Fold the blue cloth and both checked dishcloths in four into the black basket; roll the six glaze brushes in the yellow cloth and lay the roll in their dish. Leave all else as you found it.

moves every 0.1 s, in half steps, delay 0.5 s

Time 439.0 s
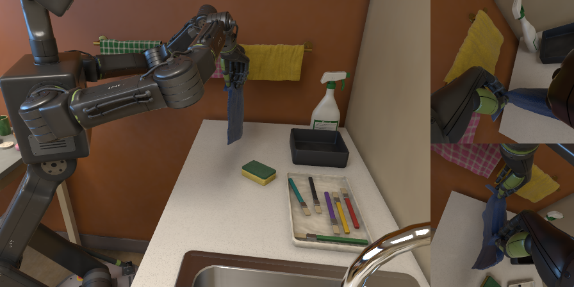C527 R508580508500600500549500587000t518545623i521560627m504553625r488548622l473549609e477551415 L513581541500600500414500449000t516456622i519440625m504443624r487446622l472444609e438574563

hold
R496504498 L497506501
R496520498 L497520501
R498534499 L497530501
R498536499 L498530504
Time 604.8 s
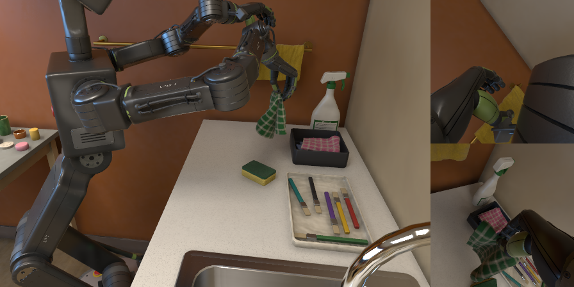C527 R549587502499600501597501525000t516547622i517559626m504552625r488549621l473551609e502556423 L537542526554575540440567456052t515486624i521420625m504419625r488419622l473418609e458555554

B465474485
B459470482
B459470482
B465474485
B476482490
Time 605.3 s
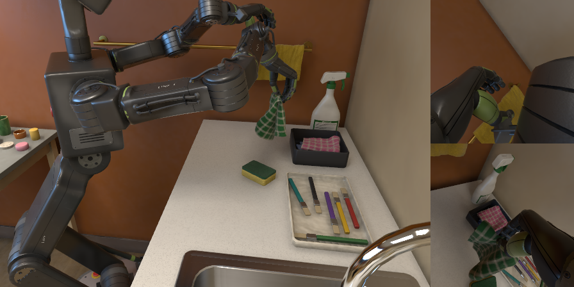C527 R548588498499600499597501524000t516547622i517559626m504552625r488549621l473551609e501556420 L537543523554575538439566456052t515486624i521420625m504419625r488419622l473418609e457555551

B489492495
hold
hold
hold
hold
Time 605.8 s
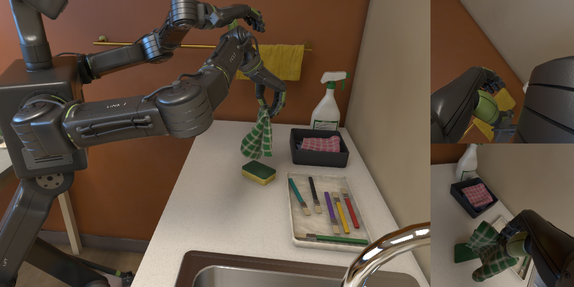C527 R533586463500600501598500518000t516547622i517559626m504552625r488549621l473551609e483556392 L523541488557574536437567461052t515486624i521420625m504419625r488419622l473418609e448555526

R488492488501500498500
R492492494
hold
R501500507
hold
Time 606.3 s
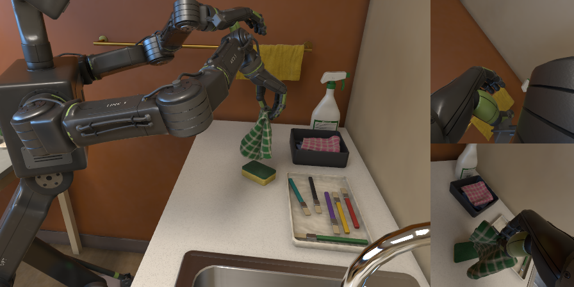C527 R534588465499600500598501518000t516547622i517559626m504552625r488549621l473551609e481556389 L525543490556575535437566460052t515486624i521420625m504419625r488419622l473418609e447556523

R497498501
L495496497
hold
hold
hold
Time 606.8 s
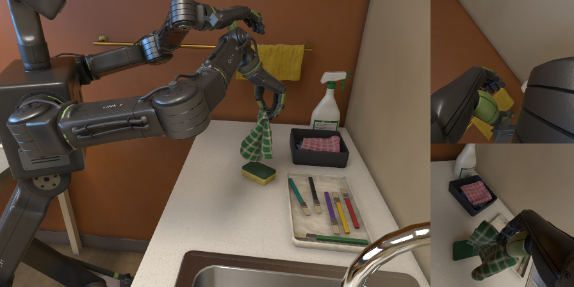C527 R533587463500600500598500518000t516547622i517559626m504552625r488549621l473551609e481556389 L524542488556575535437567460052t515486624i521420625m504419625r488419622l473418609e447555522

hold
hold
hold
hold
hold
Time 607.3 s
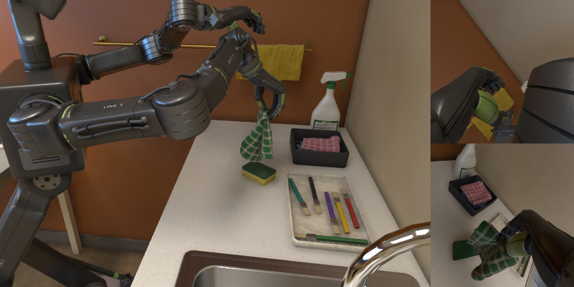C527 R533587463500600500598500518000t516547622i517559626m504552625r488549621l473551609e481556388 L523542488557575535437567460052t515486624i521420625m504419625r488419622l473418609e447555522

hold
hold
hold
hold
R498496499500496500500 L508500535496504500500
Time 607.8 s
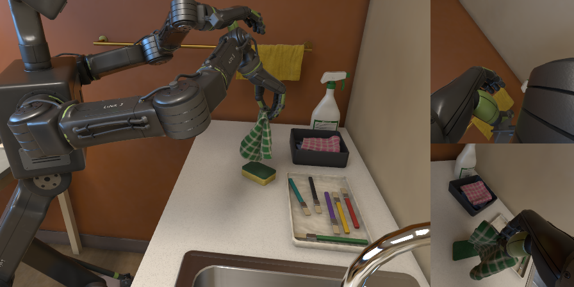C527 R533587463500600500598500518000t516547622i517559626m504552625r488549621l473551609e481556388 L524542488556575535437567460052t515486624i521420625m504419625r488419622l473418609e447555522

R497498496500494500500 L517502566489506499500
R499498497498494499500 L519504576487508500500
R498498499498492499500 L515506565487508500500
R496498498500492500500 L510510549485508499500
R496498498500494500500 L503514535485510499500
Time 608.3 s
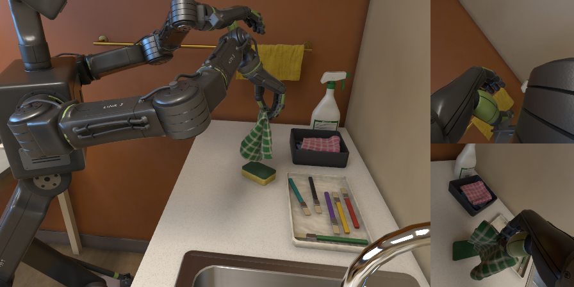C527 R533587463500600500598500518000t516547622i517559626m504552625r488549621l473551609e481556388 L524542489557575535437567461052t515486624i521420625m504419625r488419622l473418609e447555522

R496496498501494498500 L498520523482512500500
R498496499501494498500 L495532520477514502500e485538540
R497498501500496500500 L493542519474514503500
R496498503500496500500 L492550521474514503500
R496498503500494500500 L491558518475514501500
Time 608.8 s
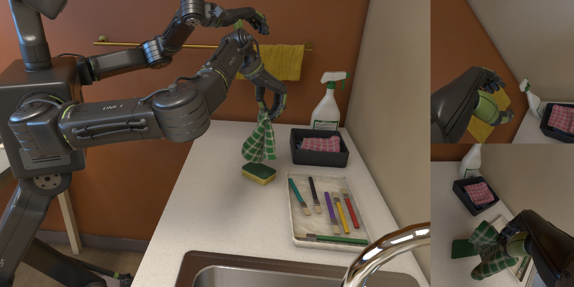C527 R533587462500600500597500525000t516547622i517559626m504552625r488549621l473551609e481556386 L529545505558579520433561457052t515486624i521420625m504419625r488419622l473418609e444561535

R497498501500494500500 L490562515475514501500
R498498499500496500500 L489562513477516502500
R496498498500496500500 L488562512477516502500e469558532
R496498500500494500500 L487560509476514504500e466556530
L487558509474514503500e467554522
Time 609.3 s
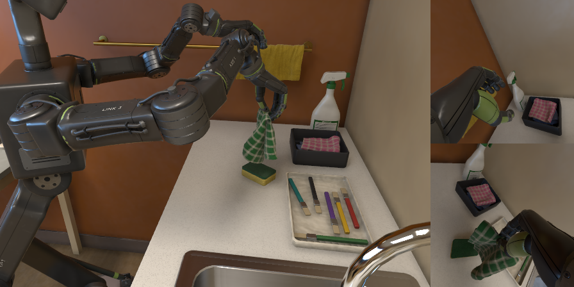C527 R534587462500600500596500529000t516547622i517559626m504552625r488549621l473551609e480557385 L528557509558581495426549454052t515486624i521420625m504419625r488419622l473418609e440573546

R498496499500496500500 L488552506474512503500
R498498499 L487550505474510503500
L487548500474508503500
R497498501500498500500 L487548500473508505500
L484548497473510505500
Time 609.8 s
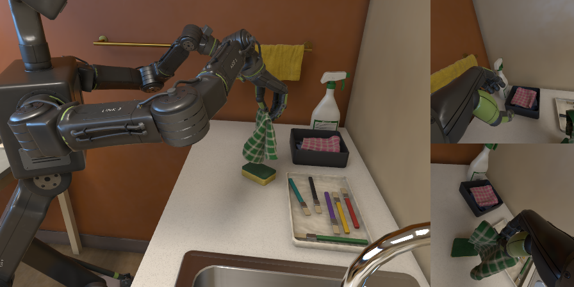C527 R533587462500600500594500534000t516547622i517559626m504552625r488549621l473551609e480557384 L525574511553578468419537454052t515486624i521420625m504419625r488419622l473418609e432590554

L483548494472510502500
R496498498500498500500 L482546491472508502500
L481546489473508505500
L481544489473508505500
R498496499500498500500 L480544486474508503500e469534500
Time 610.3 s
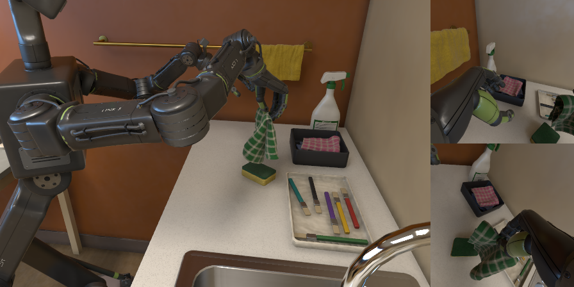C527 R534587462500600500593500536000t516547622i517559626m504552625r488549621l473551609e480557384 L522588511547569445414522455052t515486624i521420625m504419625r488419622l473418609e424603558

L479544483474508503500
L479542483474508503500
L487524489484506501500
hold
hold
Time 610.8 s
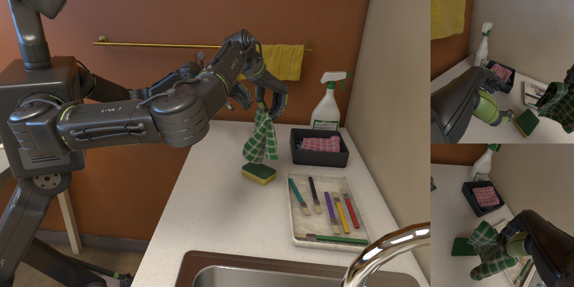C527 R533587462500600500593500537000t516547622i517559626m504552625r488549621l473551609e480558384 L517600508540555427410509457052t515486624i521420625m504419625r488419622l473418609e415615558

hold
hold
R496500498
L499498497
hold
hold
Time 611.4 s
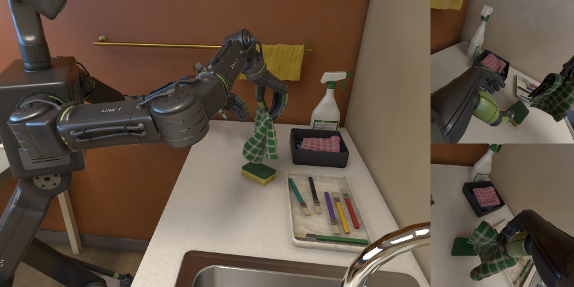C527 R533587462500600500593500538000t516547622i517559626m504552625r488549621l473551609e480558384 L514608504535542416408500461052t515486624i521420625m504419625r488419622l473418609e409622557

hold
hold
R494490504 L503502484498500499500t500496500i500502500m500502500r500503500l500501500
R491482509 L511506468496500498500t500494500m500501500r500504500l500504500
R490480511 L514510462494500499500t501485498i500507499m500503499
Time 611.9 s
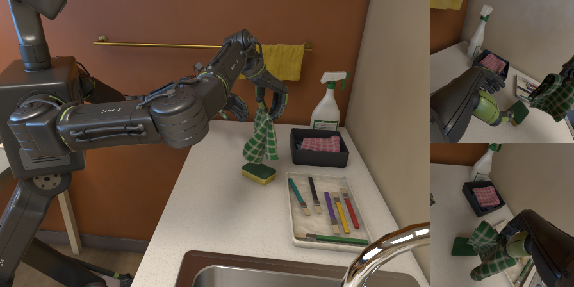C527 R533587462500600500593500538000t516547622i517559626m504552625r488549621l473551609e480558384 L514608504535542416408500461052t515486624i521420625m504419625r488419622l473418609e409622557

R489482513 L513508464495500497500t500496500i500502500m500501500
R489480513 L513508464496500498500t501488498i500508500m500505500
R488480512 L513508464496500498500t499507501i500499501m500502501
R488480512 L513508464495500497500
R489480513 L512508466495500497500
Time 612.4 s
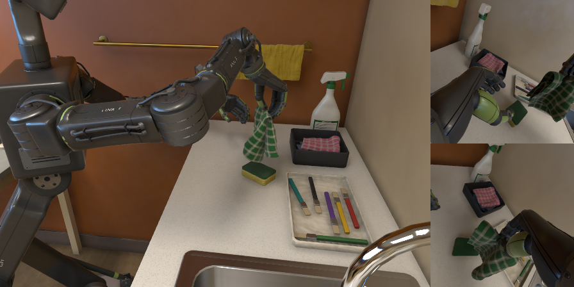C527 R533586463500600500593500538000t516547622i517559626m504552625r488549621l473551609e480557385 L515608501535541416408500462047t515483624i521421625m504421625r488422622l473419609e410623555

R489480513 L512508466495500497500
R489482513 L513508464495500497500
R489482513 L513508464496500498500
R490482511 L511506468496500498500
R493488505 L505504480
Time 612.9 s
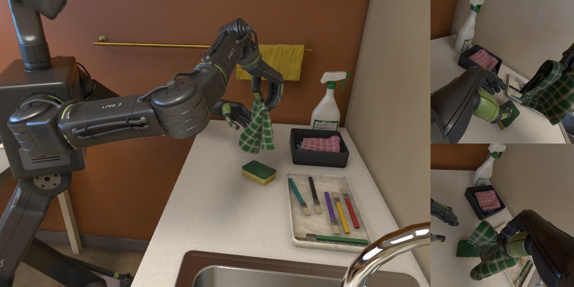C527 R530581466500600500593500538000t516547622i517559626m504552625r488549621l473551609e480555388 L520611491536536414408500462039t515479624i521425626m504424625r488423622l473421609e414626547

R495494502
L498498499
hold
hold
hold
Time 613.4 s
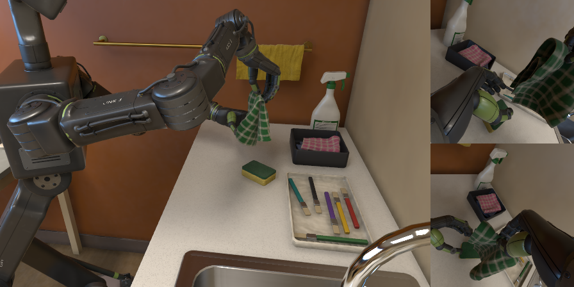C527 R528577470500600500593500538000t516547622i517559626m504552625r488549621l473551609e480552391 L524614481536532412407500462043t514482624i521424626m504424625r488423622l473421609e418629539

L496496503
hold
hold
hold
L503498490t501496500i500503500m500501500r500503500l500503500
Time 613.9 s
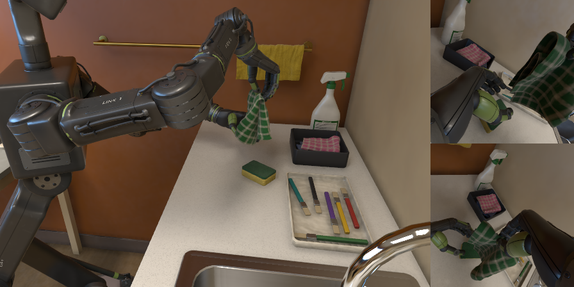C527 R528576470500600500593500538000t516547622i517559626m504552625r488549621l473551609e480552391 L524614480536531412407500462043t514482624i521424626m504424625r488423622l473421609e418629538

L505498480498502499500t501486498i500508499m500504499
L505498476t501494499i500504499m500502499
L507500477500502500500t500502500i500499500m500502500
L507500477
L505498476500502500500
L506498478
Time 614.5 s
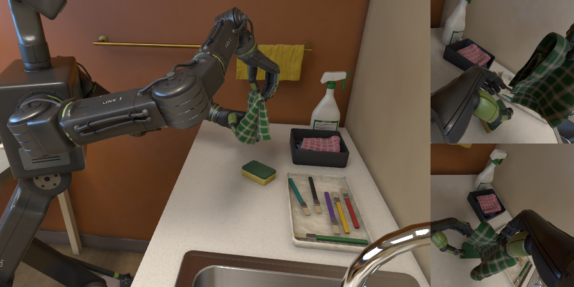C527 R528576470500600500593500538000t516547622i517559626m504552625r488549621l473551609e480552391 L524614480536531412407500462042t515482624i521425626m504424625r488424622l473422609e418629538

L505498480500502500500
L502498487
hold
hold
hold
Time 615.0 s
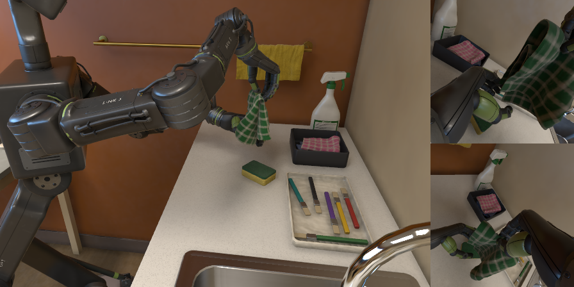C527 R528576470500600500593500538000t516547622i517559626m504552625r488549621l473551609e480552391 L527615473534531411407500464037t515479624i521427625m504427625r488426622l473424609e421628533

Lt500498500i500502500m500501500r500502500l500502500
Lt501491499i500506499m500503500
Lt500499500i500502500m500501500r500504500l500504500
Lt500495499i500504499m500502499
Lt499503501i500499500m501500500
Lt500493499i500504499m500502500
Lt501486497i500507499m500504500
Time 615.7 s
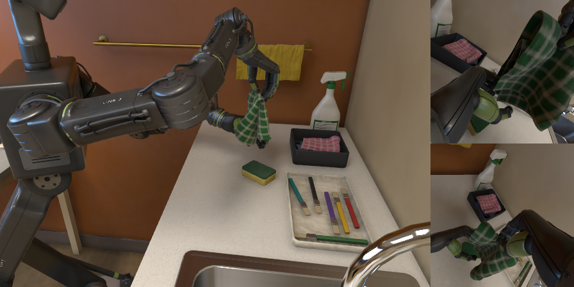C527 R528576470500600500593500538000t516547622i517559626m504552625r488549621l473551609e480552391 L528615470533531411406500465037t515479624i521427626m504427625r488427622l473425609e423628532

Lt502479494i499511498m500506499
Lt500505501i500497501m500499500r500503500l500503500
Lt499503502i500498501m500501500r500507500l500507500
Lt499509504i500498502m500503501r500505500l500504500
Lt500499500i500502500m500501500r500504500l500504500
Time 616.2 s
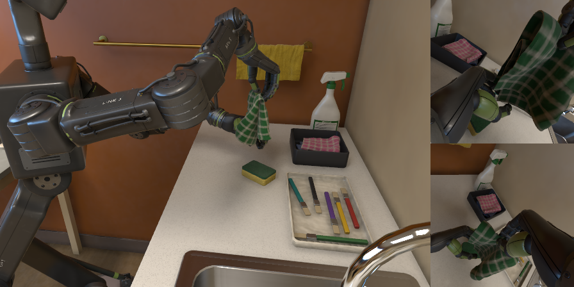C527 R528576470500600500593500538000t516547622i517559626m504552625r488549621l473551609e480552391 L528615470533531411406500465025t515472623i521433624m504430625r488430622l473428609e423628532

Lt500503501i500502500m500503500r500501500l500501500
Lt500495499i500503499r500504500l500505500
Lt500500501i500503500m500504500r500502500l500503500
Li501500500m500499500r500504499l500504500
Lt501492498i500504499m500502499l500503500
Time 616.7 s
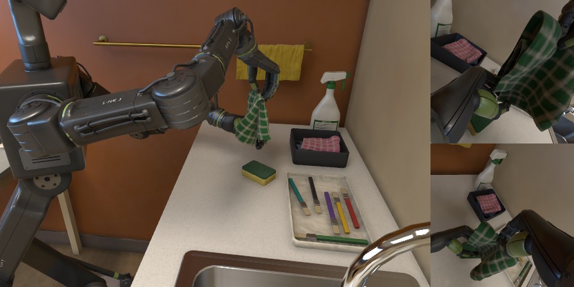C527 R528576470500600500593500538000t516547622i517559626m504552625r488549621l473551609e480552391 L528615470533531411406500465017t515467624i521436625m504435625r488436622l473434609e423628532

Lt500497499i500501500m500501500r500503500
Lt501490497i499505499m500503500
Lt499505502i500499501m500502501r500498500l500497500
Lt499500500i500499500m500499500r500501500l500501500
Lt499504502i500501501m500503500r499500500l500501500
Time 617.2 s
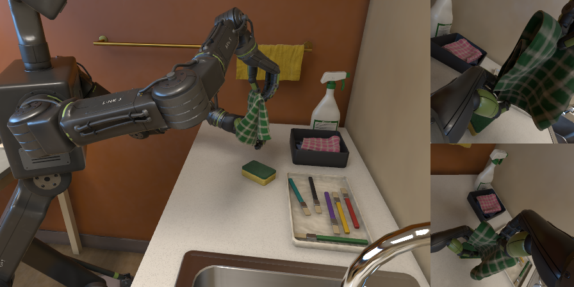C527 R528576470500600500593500538000t516547622i517559626m504552625r488549621l473551609e480552391 L528615470533531411406500465013t515466624i521439625m504437625r488440622l473439610e423628532

Lt500495499i500503500m500502500r500504500l500504500
Lt501487496i500507498m500504499r500503500
Lt500498500i500501500m500501500r500504500l500503500
Lt500506502i500499501r500498500l500498500
Li500498501m500504501r500505500l500506500
hold
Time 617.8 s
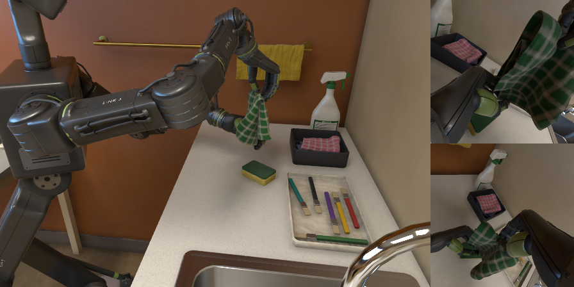C527 R528576470500600500593500538000t516547622i517559626m504552625r488549621l473551609e480552391 L528615470533531411406500465006t515462624i521442625m504440625r487442622l473441610e423628532

Lm500505500
Lm500506500r500505500l500504499
Lm500506500
Lm500506500
Lt500490497i500506498m500502498r500500499l500499500
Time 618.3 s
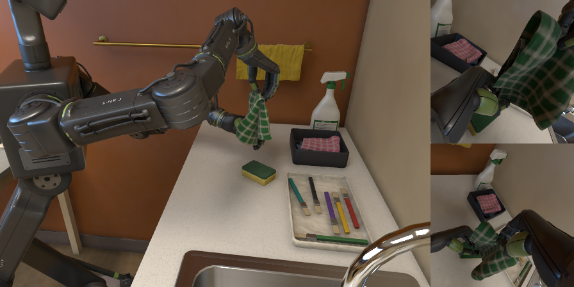C527 R528576470500600500593500538000t516547622i517559626m504552625r488549621l473551609e480552391 L528615470533531411406500465005t515463624i521443626m504444626r488447622l472445610e423628532

Lt501481494i500510497m500503497l500499500
Lt502475490i499513495m501505496
Ll500501500
hold
hold
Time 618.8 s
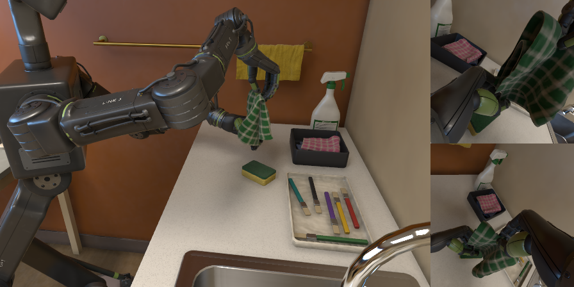C527 R528576470500600500593500538000t516547622i517559626m504552625r488549621l473551609e480552391 L528615470533531411406500465002t515464625i521442626m504452626r488453622l473451609e423628532

hold
hold
hold
hold
hold
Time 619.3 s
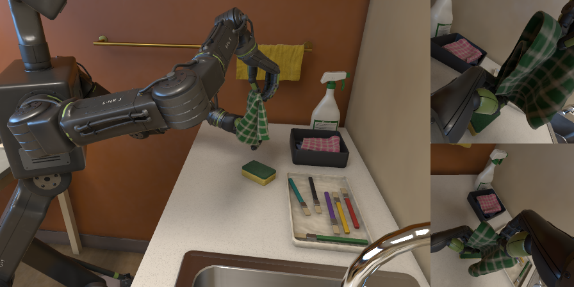C527 R528576470500600500593500538000t516547622i517559626m504552625r488549621l473551609e480552391 L528615470533531411406500465000t515456623i521444625m505454623r487452621l473451609e423628532

hold
R496500500 L491494518
R492504498503498499500 L484492537504500500500
R490506497 L481490544
R492504498502500501500 L483484541504500500500e493486539
R492504498502500501500 L485484540505500503500
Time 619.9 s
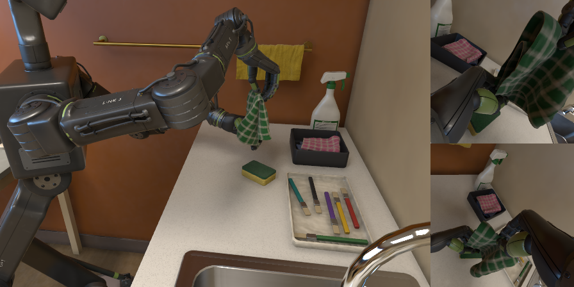C527 R528576470500600500593500538000t516547622i517559626m504552625r488549621l473551609e480552391 L528615470533531411406500465000t515456623i521444625m505454623r487452621l473451609e423628532

R490506497502500501500 L485484540505500503500
R490508497504500502500e500504491 L487482536506502501500
R490508497505500503500e500504491 L488480534507502499500
R490508497505500503500e499508488 L489476532510500498500
R490510497505500503500 L490476531512500499500
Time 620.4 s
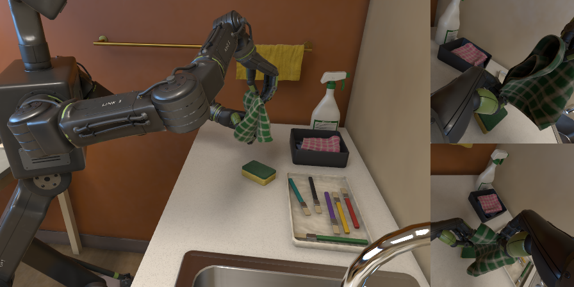C527 R527578469500600501592500539000t516547622i517559626m504552625r488549621l473551609e480553389 L525613478533534412406500465000t515456623i521444625m505454623r487452621l473451609e420627539

R490510497507500503500 L490472531512500499500
R490510497510500503500 L491472529512500499500
R490510497510500503500 L491470529514500498500
R490510497507500503500 L491464527514500498500
R488512497507500503500 L491462527512500499500
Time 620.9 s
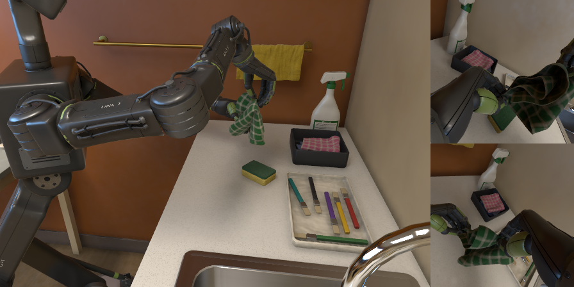C527 R525580469498600505592500539000t516547622i517559626m504552625r488549621l473551609e480554386 L522609489533540414406502465000t515456623i521444625m505454623r487452621l473451609e418623547

R487514498507500503500 L492462525512500499500
R487514498507500503500 L492458525512500497500
R487514498507500503500 L493456523512500497500
R488514497509500504500 L494456522513500500500
R490514497510500503500 L495456520513500500500
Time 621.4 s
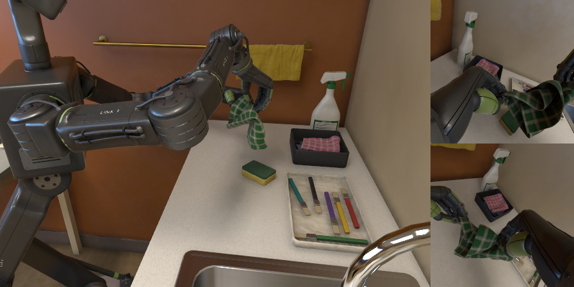C527 R523584469495599513592500539000t516547622i517559626m504552625r488549621l473551609e480558382 L520601497533550420406508466000t515456623i521444625m505454623r487452621l473451609e419616553

R492508498 L497472512
L496488503
hold
hold
hold
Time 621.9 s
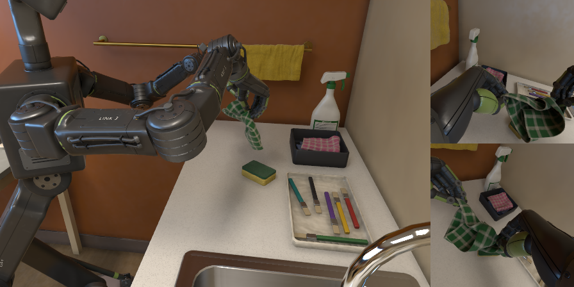C527 R520588469491598520592500538000t516547622i517559626m504552625r488549621l473551609e479562378 L519591504534558426407513467000t515456623i521444625m505454623r487452621l473451609e421608558

R498508517511500505500 L501480507512496497500
R499516535520502510500 L503462512525494494500
R498520541524502509500 L505454513530496492500
R500520542526502510500 L505456513532496493500
R500520542526504510500e505530509 L504456515530494492500
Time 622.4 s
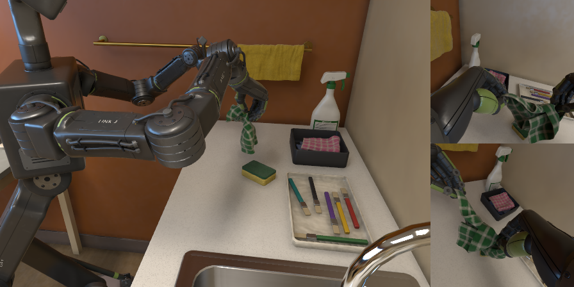C527 R519590468491597522592500538000t516547622i517559626m504552625r488549621l473551609e479564376 L519587506534561428407514467000t515456623i521444625m505454623r487452621l473451609e422605559

R498520541526504510500e505526509 L505456513530494492500
R498520541527502509500 L505456513529494494500
R498522537524502509500 L503462512527494495500
R499510521515502505500 L500472509518496495500
hold
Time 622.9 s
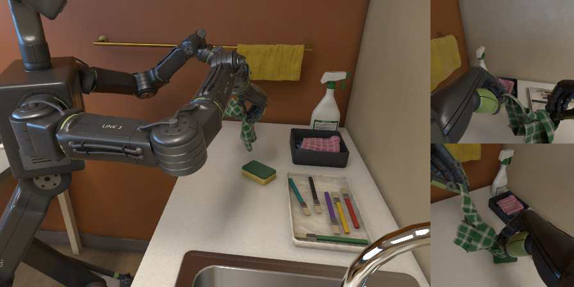C527 R519594478484591539593500537000t516547622i517559626m504552625r488549621l473551609e480570378 L520579509540573444409525468000t515456623i521444625m505454623r487452621l473451609e425596560

hold
hold
hold
L498496499
Rt502521489i503479492m501495497r500502501l499502500
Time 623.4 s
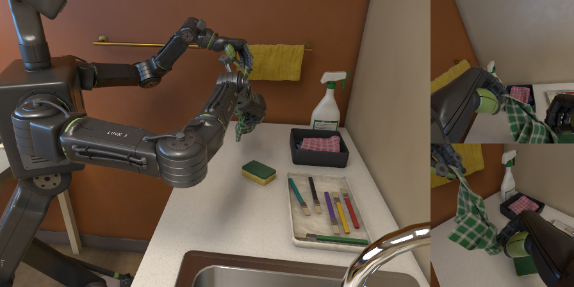C527 R519599488478579557594501535000t516547622i517559626m504552625r488549621l473551609e481577380 L522570514546582465412537471000t515456623i521444625m505454623r487452621l473451609e429586560

Rt500504497i503490496m500504499r499509501l499506500
Rt499484502i503505499m500514501r499518501l498517501
Rt498477502i502511499m500513500r500520501l500518500
Rt498476503i502513500m500513501r501512499l501512500
Rt499488501i501507500l501506499
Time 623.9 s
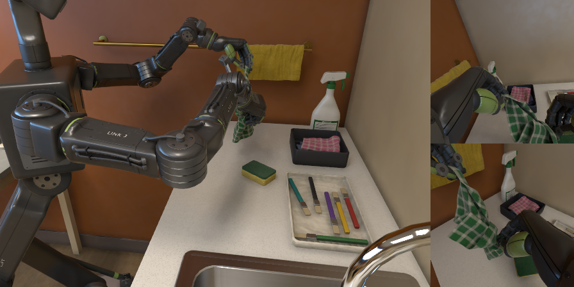C527 R519599488478579558594500535000t516547622i517559626m504552625r488549621l473551609e481577380 L522570514546582466412538471000t515456623i521444625m505454623r487452621l473451609e429586560

Rt500497501r500501499
Rt500501500m500501500
Rl500501500
hold
hold
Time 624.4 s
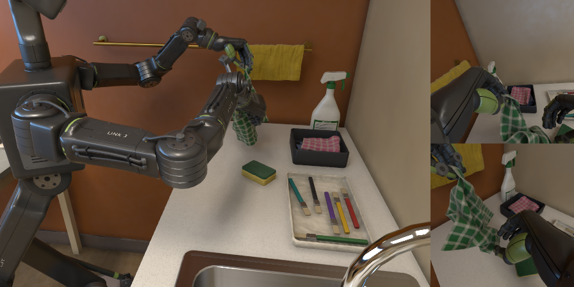C527 R519599488478579557594500535020t516530624i520566626m504565625r487568623l472568610e481577380 L522570514546582466412538471000t515456623i521444625m505454623r487452621l473451609e429586560

hold
hold
hold
R502504492507502503500t500494500i500506500m500506500r500506500l500506500 L497490501508498497500
R503510484515502505500 L499482502515496496500
